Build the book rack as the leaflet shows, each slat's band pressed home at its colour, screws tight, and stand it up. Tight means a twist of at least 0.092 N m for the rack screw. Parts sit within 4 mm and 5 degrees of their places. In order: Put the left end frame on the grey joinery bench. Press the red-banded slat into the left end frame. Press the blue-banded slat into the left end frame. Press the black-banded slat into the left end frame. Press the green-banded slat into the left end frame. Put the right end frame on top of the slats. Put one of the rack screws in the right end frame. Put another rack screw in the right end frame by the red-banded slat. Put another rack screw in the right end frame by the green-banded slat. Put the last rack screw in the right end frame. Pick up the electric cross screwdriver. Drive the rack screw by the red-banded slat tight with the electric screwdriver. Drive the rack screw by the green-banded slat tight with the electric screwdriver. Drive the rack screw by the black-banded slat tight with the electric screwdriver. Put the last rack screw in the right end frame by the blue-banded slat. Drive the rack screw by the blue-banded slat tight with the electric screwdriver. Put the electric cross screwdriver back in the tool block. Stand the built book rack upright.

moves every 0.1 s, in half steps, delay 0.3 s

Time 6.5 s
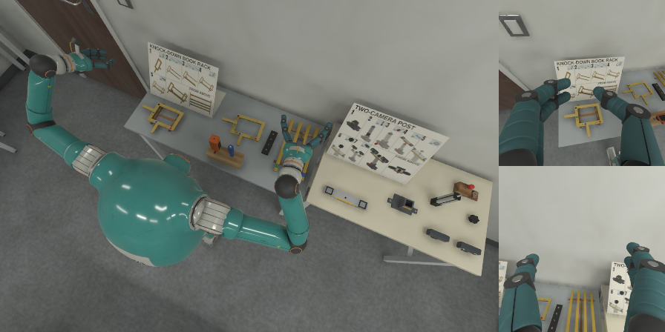C570 R552681355532507594594487469126t500425646i512574647m488574647e546742263 L362699438545558568583500445033t500526645i512476647m488476647e293724371

B520489498
B509495499
hold
hold
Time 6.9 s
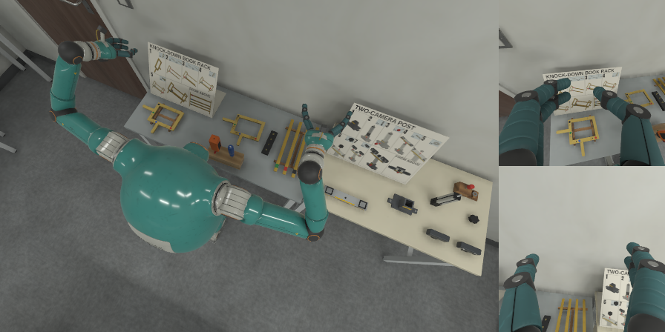C570 R569681365533507594594487468126t500425646i512574647m488574647e562742274 L380699451546558567583500444033t500526645i512476647m488476647e311724386

hold
hold
hold
hold
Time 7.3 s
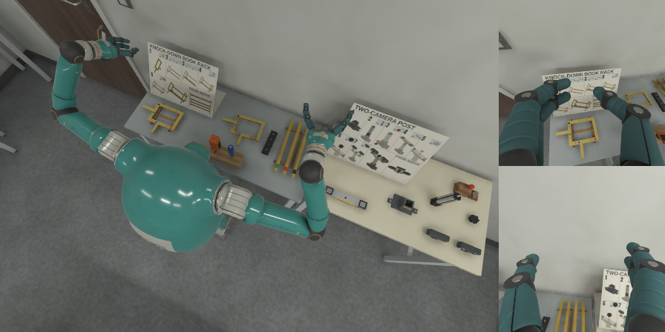C570 R568680364533506594594487468126t500425646i512574647m488574647e564742275 L380699451546557568583500444033t500526645i512476647m488476647e313724388

hold
R497516515497498508500t500507500i500494500m500494500
R497536532493494517500t500512500i500488500m500488500
R497550547491492523500t500511500i500489500m500489500
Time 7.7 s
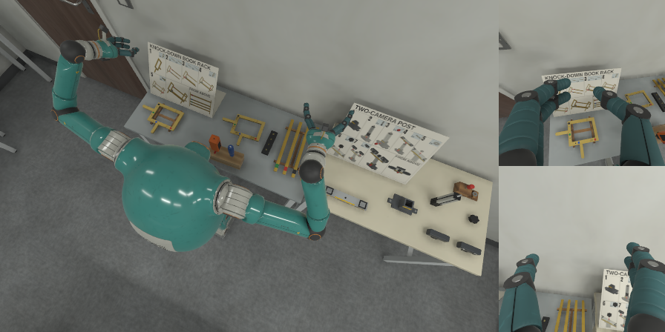C570 R569681365534506594594487467126t500425646i512574647m488574647e564742275 L380699451546558567583500444033t500526645i512476647m488476647e313724388

R493562556488492528500t500509499i500490499m500490499
R490568561486490531500t500507500i500489500m500489500 L500500500
R484570562486490531500t500506500i500489500m500489500
R479572563484490530500t500506500i500488500m500488500
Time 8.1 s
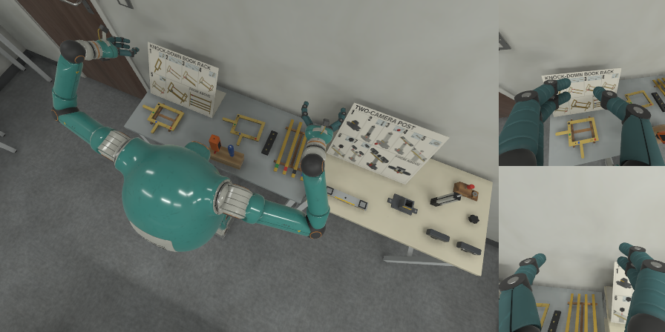C570 R568690373528516595596499472108t500437646i512562647m488562647e564742276 L380699451546558567583500444033t500526645i512476647m488476647e313724388

R470574564482488529500t500506500i500489500m500489500
R463574564480488530500t500507500i500489500m500489500
R459572559481490528500t500508500i500488500m500488500e503506548
R453574558480490525500t500509500i500488500m500488500e501510552
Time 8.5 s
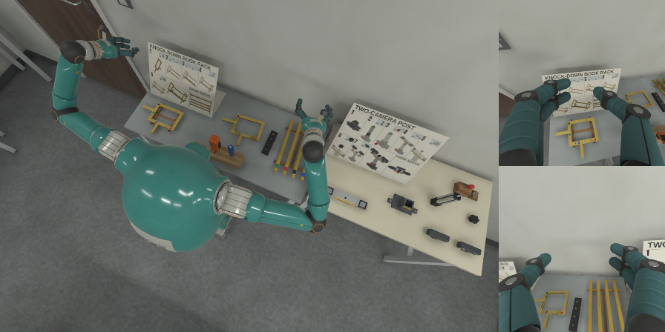C570 R564706387515533593596519478086t500445646i512548647m488548647e565742281 L380699451546558567583500444033t500526645i512476647m488476647e313724388

R448574554477488523500t500509500i500488500m500488500e500508553
R443570551476488520500t500509500i500489500m500489500e498506557
R438570547478490519500t500510500i500494500m500494500e494510559
R437570542476490517500t500512500i500496500m500496500e491514559
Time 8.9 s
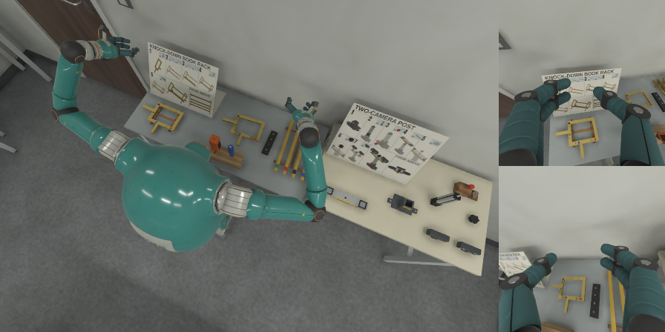C570 R553723400499548588592535482062t500455646i512534647m488534647e566743291 L380699451546558567583500444033t500526645i512476647m488476647e313724388

R435570538474490513500t500512500e487514561
R430568535473490511500t500508498i500492498m500492498
R428568531473492511500t500503500i500499500m500499500
R427570525472492510500t500502500
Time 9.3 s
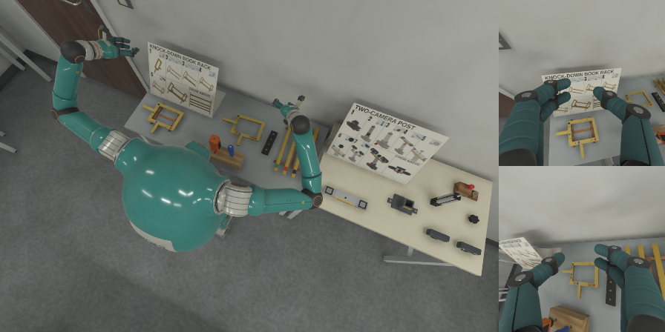C570 R539740410484563576587545482042t500467646i512526647m488526647e565745304 L380699451546558567583500444033t500526645i512476647m488476647e313724388

R426572519471492507500
R425572514472492502500
R424574508471492500500
R426576502468492497500e461516560
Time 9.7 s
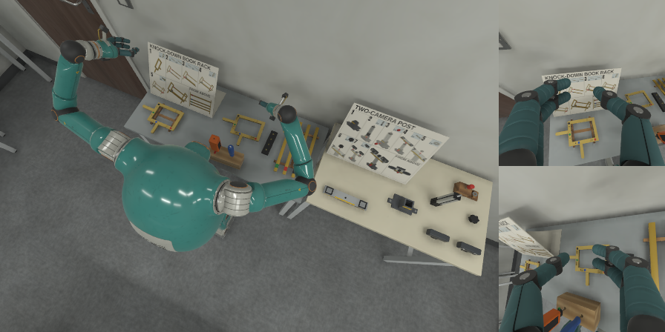C570 R523756416475576560586547477033t500473646i512524647m488524647e561748318 L380699451546558567583500444033t500526645i512476647m488476647e313724388

R429576497466492493500e456516560
R435576492467494487500
R441576486470494484500
R453576480470494480500
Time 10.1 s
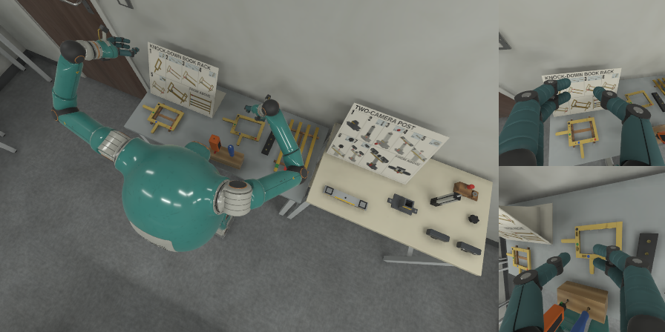C570 R506773417472588539587540472033t500474645i512524647m488524647e553751331 L380699451546558567583500444033t500526645i512476647m488476647e313724388

R463570477471496478500
R473564476475498476500
R482558480478498475500
R490554483484500481500
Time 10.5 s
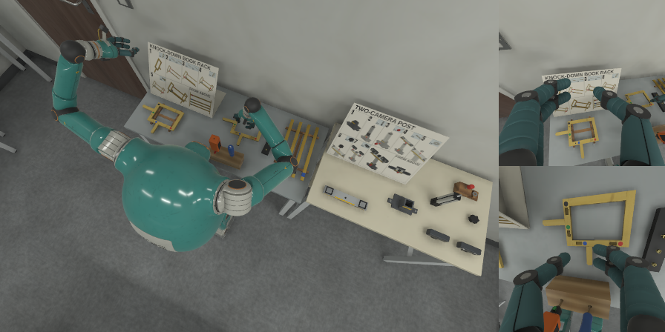C570 R495790413484598515593520469033t500474645i512524647m488524647e544753342 L380699451546558567583500444033t500526645i512476647m488476647e313724388

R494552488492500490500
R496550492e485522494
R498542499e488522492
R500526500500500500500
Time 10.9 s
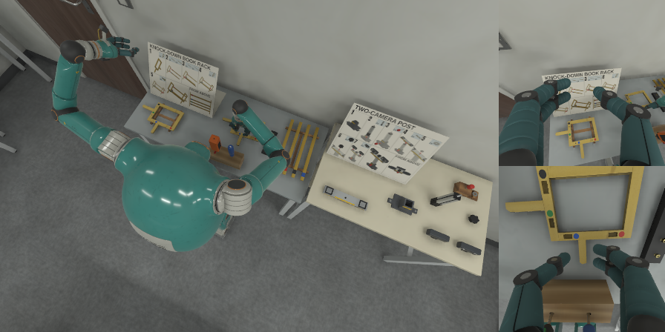C570 R492803409499600501595501468033t500474645i512524647m488524647e537754349 L380699451546558567583500444033t500526645i512476647m488476647e313724388

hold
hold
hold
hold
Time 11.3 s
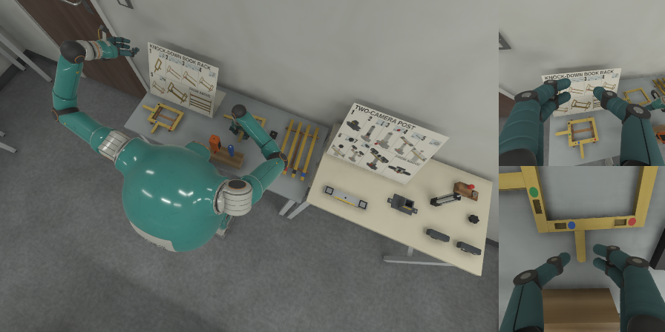C570 R491811408500600500595500468033t500474645i512524647m488524647e534758347 L380699451546557567583500444033t500526645i512476647m488476647e313724388

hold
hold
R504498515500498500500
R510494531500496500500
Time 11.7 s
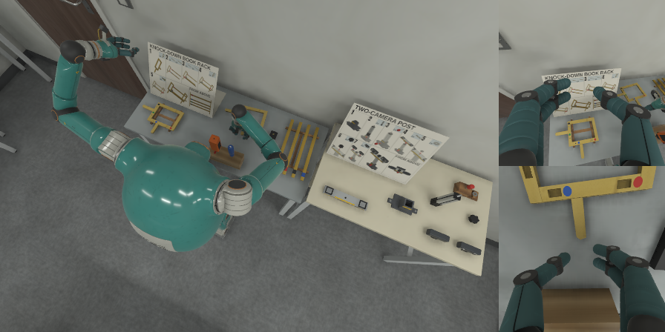C570 R491811408500600500595500468033t500474645i512524647m488524647e534758347 L380699451546557567583500444033t500526645i512476647m488476647e313724388

R511492541499496502500
R512494542499496502500
R512494535500496500500
R509496526
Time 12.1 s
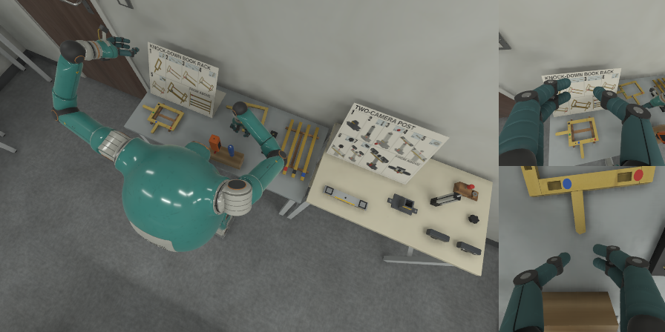C570 R493810412500600500595500470033t500474645i512524647m488524647e534757349 L380699451546557567583500444033t500526645i512476647m488476647e313724388

R504498515500498500500
hold
hold
hold
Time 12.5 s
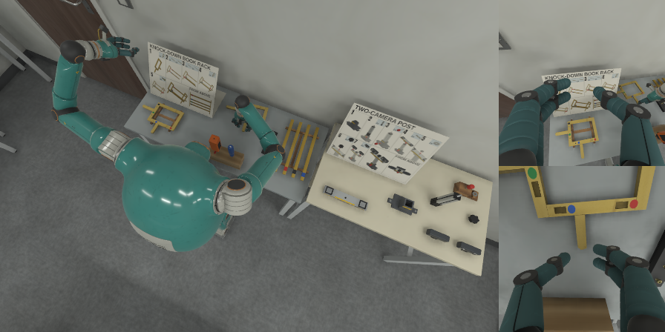C570 R495809419500600499596500472033t500474645i512524647m488524647e531753354 L380699451546558567583500444033t500526645i512476647m488476647e313724388

hold
R508500517
R511500534501498498500
R510500538
R507500532
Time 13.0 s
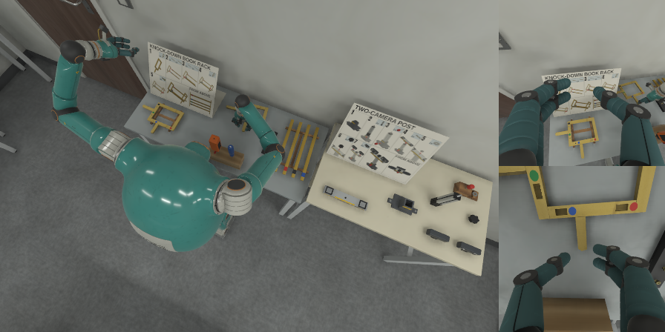C570 R495809420500600499596500472033t500474645i512524647m488524647e531753355 L380699451546557567583500444033t500526645i512476647m488476647e313724388

R508498517
R501498506
R500500500
hold
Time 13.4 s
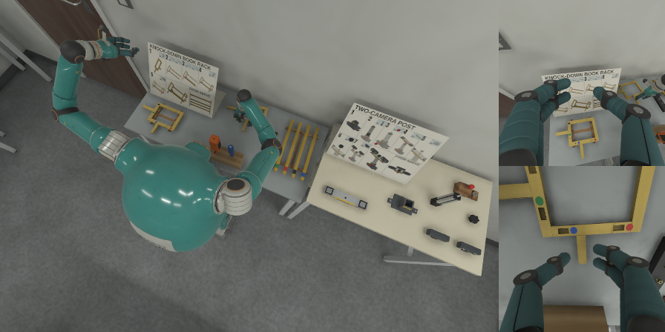C570 R497809428500600500596500473033t500474645i512524647m488524647e527749359 L380699451546558567583500444033t500526645i512476647m488476647e313724388

hold
R500516500
R500530500502500501500
R500532500
R501528503
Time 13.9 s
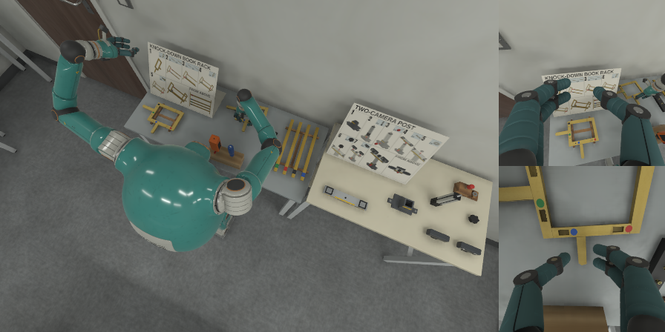C570 R497809428500600500596500473033t500474645i512524647m488524647e527749360 L380699451546557567583500444033t500526645i512476647m488476647e313724388

R499524502
R498520499
R498512499
R500506500
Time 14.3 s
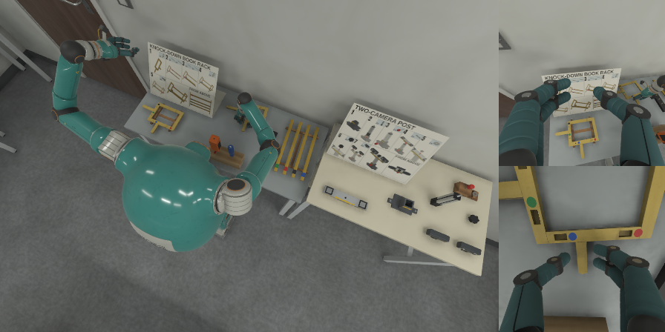C570 R497816428500600501596500473033t500474645i512524647m488524647e526751359 L380699451546557567583500444033t500526645i512476647m488476647e313724388

hold
Rm500501500
Rt500504500i500496500m500496500
Rt500505500i500495500m500495500
Rt500505500i500495500m500495500
Rt500505500i500495500m500495500
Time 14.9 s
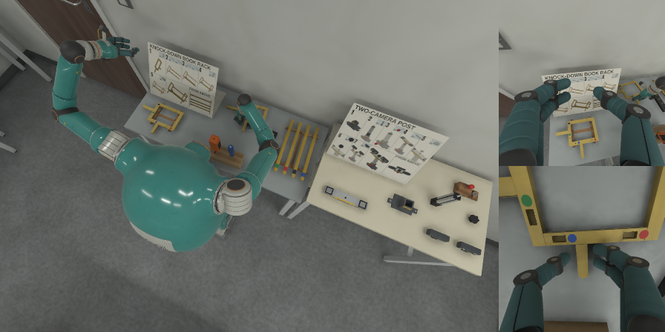C570 R497818428500600501596500473033t500474645i512524647m488524647e525752359 L380699451546557567583500444033t500526645i512476647m488476647e313724388

Rt500505500i500495500m500495500
Rt500505500i500495500m500495500
Rt500505500i500495500m500495500
Rt500505500i500495500m500495500
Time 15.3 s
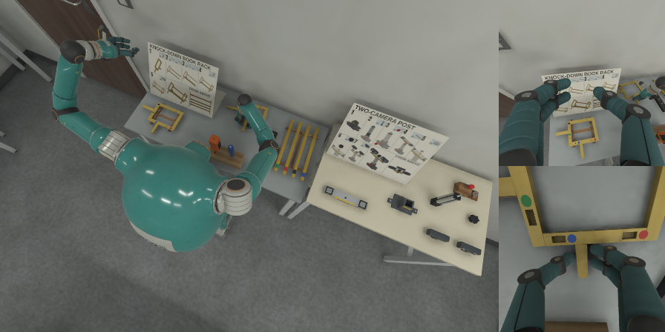C570 R497818428500600501596500473023t500480645i512520647m488520647e525752359 L380699451546558567583500444033t500526645i512476647m488476647e313724388

Rt500501500i500499500m500499500
Rt500513494i500490496m500490496
Rt500525486i500481491m500481491
Rt500532480i500474487m500474487
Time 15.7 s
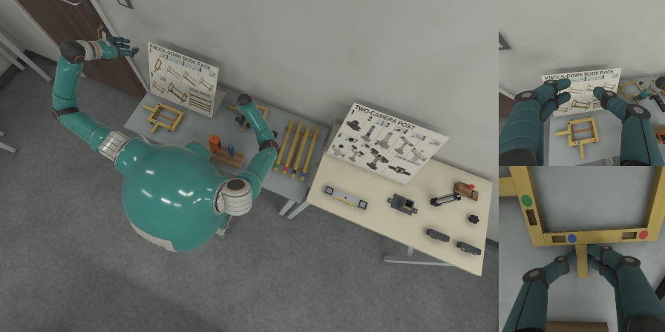C570 R497818428500600501596500473014t500484646i512515647m488515647e525752359 L380699451546557567583500444033t500526645i512476647m488476647e313724388

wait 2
R500480500t500530482m500474487
R498460499500498500500i500474487e507492500
R497458498500494500500
R495470494500490500500
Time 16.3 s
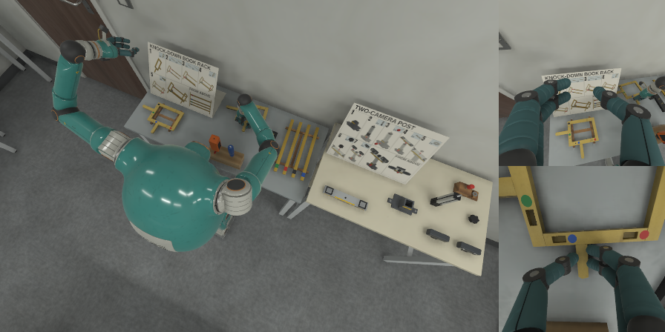C570 R497818428500600501596500473010t500487644i512514646m488514646e525752359 L380699451546557567583500444033t500526645i512476647m488476647e313724388

R492480490500480500500
R491490489500470500500
R486494488500466500500
R486496485499464502500
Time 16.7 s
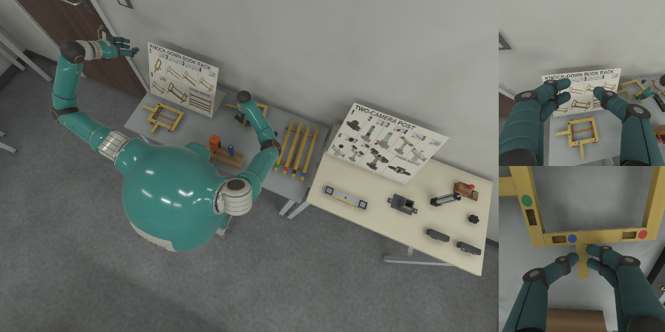C570 R496810427500600501597500477010t500487644i512514646m488514646e527750359 L380699451546557567583500444033t500526645i512476647m488476647e313724388

R484496484499464502500
R484496484500464500500
R486496485500464500500
R486498485500464500500
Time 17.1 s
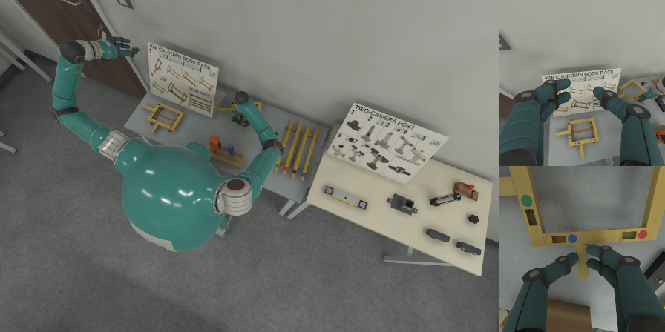C570 R494809424500600500600500502010t500487644i512514646m488514646e529749358 L380699451546557567583500444033t500526645i512476647m488476647e313724388

R486498485500464500500
R487498487500466500500e503504495
R489498488501466503500
R489500488499464502500
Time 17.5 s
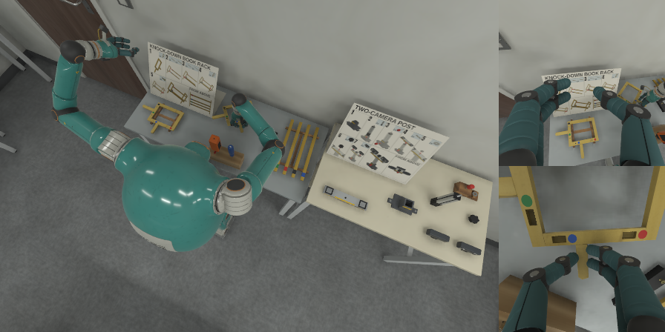C570 R490808421500600500595500530010t500487644i512514646m488514646e530748358 L380699451546557567583500444033t500526645i512476647m488476647e313724388

R491500492500466500500
R491502492500472500500
R491512489500484500500
R489520488
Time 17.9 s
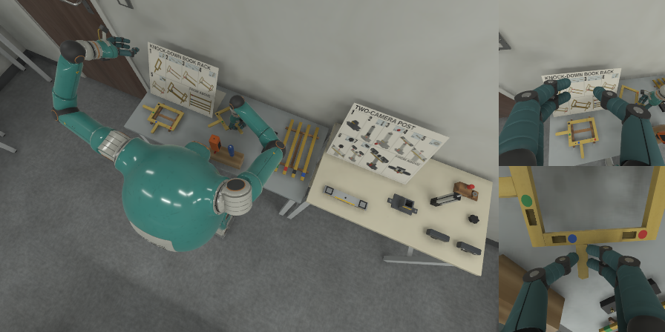C570 R488808418499600500584501555010t500487644i512514646m488514646e531748357 L380699451546557567583500444033t500526645i512476647m488476647e313724388

R491516492
hold
hold
hold
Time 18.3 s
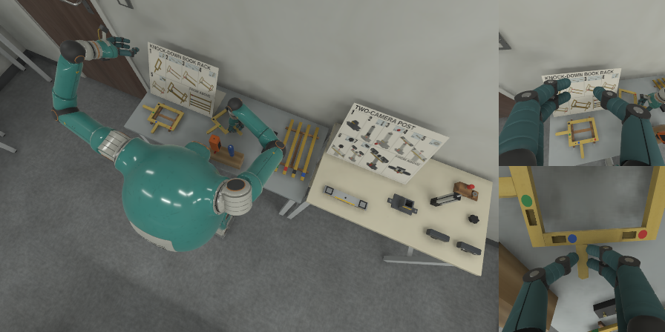C570 R486810416500600500576500566010t500487644i512514646m488514646e531749357 L380699451546557567583500444033t500526645i512476647m488476647e313724388

hold
R500512500506500499500
R498522499511500498500
R499526497
R500524500
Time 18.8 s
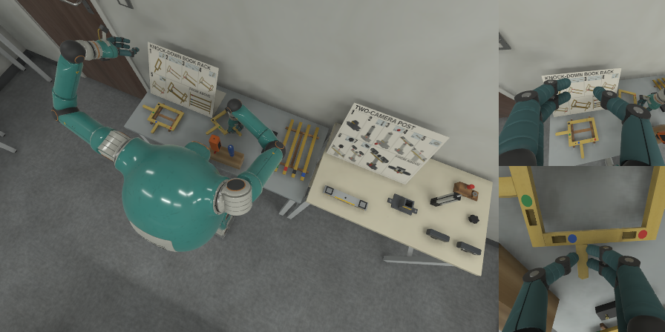C570 R485811416500600501576500565010t500487644i512514646m488514646e531749357 L380699451546557567583500444033t500526645i512476647m488476647e313724388

R500516500
hold
hold
R500500500
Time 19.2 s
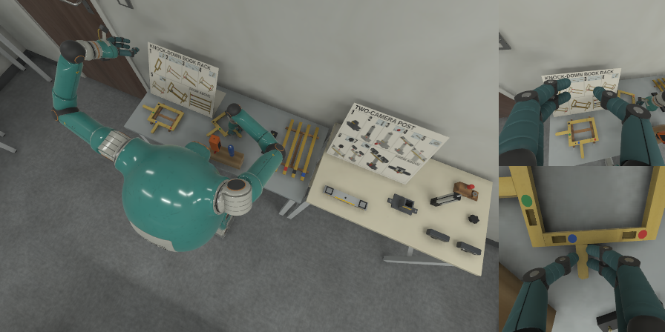C570 R485817415501600504576497565010t500487644i512514646m488514646e531752355 L380699451546557567583500444033t500526645i512476647m488476647e313724388

R500504500
R500508500
R500510500
R500510500
R498510499
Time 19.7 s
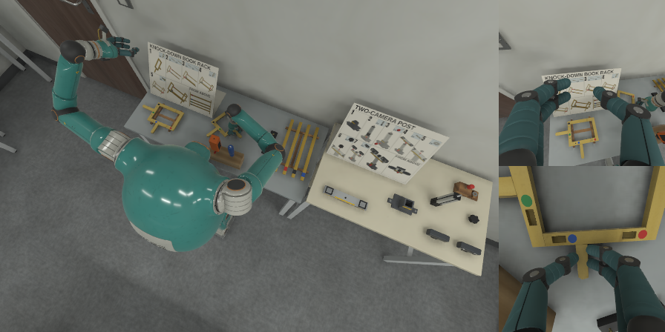C570 R485817415500600505576497565010t500487644i512514646m488514646e531752355 L380699451546557567583500444033t500526645i512476647m488476647e313724388

R500500500
Rt500529483i500473486
hold
R500500500
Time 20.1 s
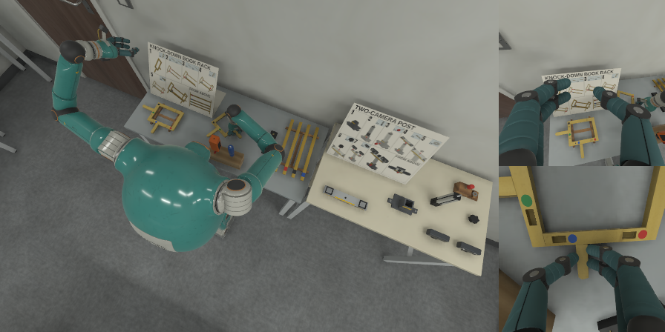C570 R485818415501600505576496565010t500487644i512514646m488514646e531753355 L380699451546557568583500444033t500526645i512476647m488476647e313724388

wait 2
Rt500516493i500486494m500486494
Rt500500501i500499500m500499500
Rt500499500i500501500m500501500
Rt500497500i500502500m500502500
Rt500497499i500503499m500503499
Rt500491500i500508500m500508500
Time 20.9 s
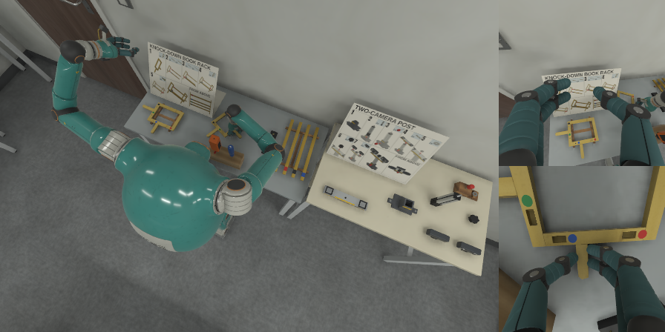C570 R485818415500600505576497565013t500486645i512516647m488516647e531753355 L380699451546557567583500444033t500526645i512476647m488476647e313724388

Rt500489501i500508500m500509500
Rt500488501m500506500
Rt500490501
hold
